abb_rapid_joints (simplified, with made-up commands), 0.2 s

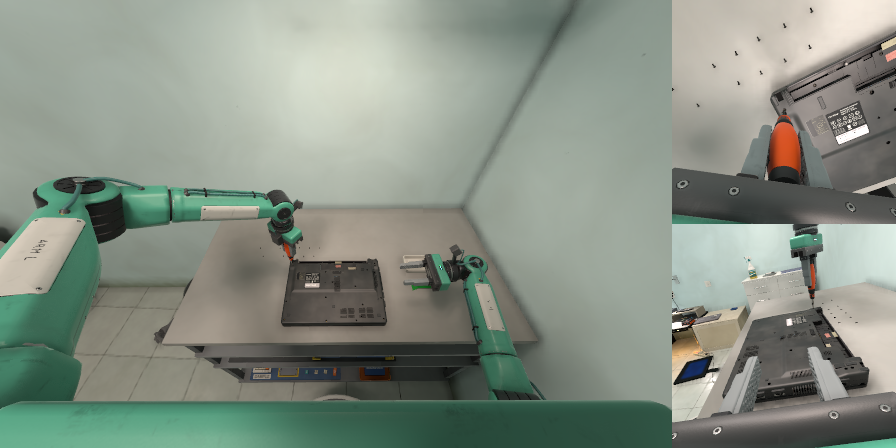R joints 10 18 6 79 -80 99 -90, 526 -228 119, 0 99 -12, 100 0 0, 50. L joints 86 31 -113 88 87 -65 -158, 619 163 126, 0 1 -100, -59 -80 0, 26. Torso joints 767. Base. Head 0 46. Camera 137 0 759, 69 0 -72, 0 -100 0
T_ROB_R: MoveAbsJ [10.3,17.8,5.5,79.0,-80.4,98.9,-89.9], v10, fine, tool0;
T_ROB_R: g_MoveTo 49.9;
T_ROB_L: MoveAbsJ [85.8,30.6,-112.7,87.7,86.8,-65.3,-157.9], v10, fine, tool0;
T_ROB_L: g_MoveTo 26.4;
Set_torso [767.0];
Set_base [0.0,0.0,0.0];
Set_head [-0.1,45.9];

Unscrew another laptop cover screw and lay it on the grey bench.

T_ROB_R: MoveAbsJ [10.4,17.8,5.5,78.8,-80.5,98.9,-89.9], v10, fine, tool0;
T_ROB_L: MoveAbsJ [85.0,30.7,-112.2,87.1,86.6,-64.9,-154.2], v20, fine, tool0;
T_ROB_L: g_MoveTo 0.0;
Set_base [-0.1,-0.1,0.0];
